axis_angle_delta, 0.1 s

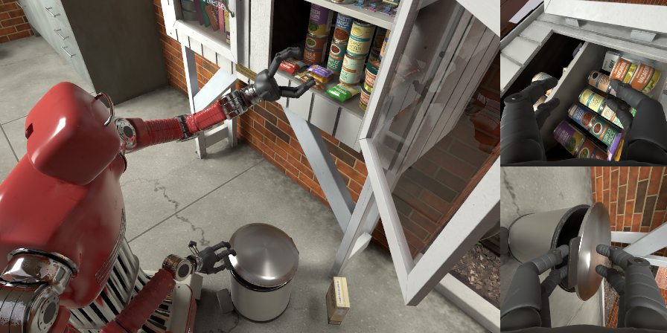R 413 170 421, 61 53 -58, 48 33 81, 39, tips 18 -28 147, 18 27 146, -18 27 146, -18 -28 147. L 637 404 1081, 86 10 50, 51 -19 -84, 78, tips 18 47 147, 18 -47 147, -18 -47 147, -18 47 147. Camera 524 -444 1522, -3 71 -71, 100 5 1

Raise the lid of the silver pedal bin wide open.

right position: 1.3 0.6 5.1; rotation: 0.65 0.74 0.17 2.9; gripper: 3.7; thumb: 0.0 0.2 -0.1; index: 0.0 0.0 0.0; middle: 0.0 0.0 0.0; ring: 0.0 0.1 -0.1
left position: 0.5 0.1 0.3; rotation: -1.00 -0.04 0.00 7.0; gripper: 7.8; index: 0.0 0.0 0.0; middle: 0.0 0.0 0.0; ring: 0.0 0.0 0.0
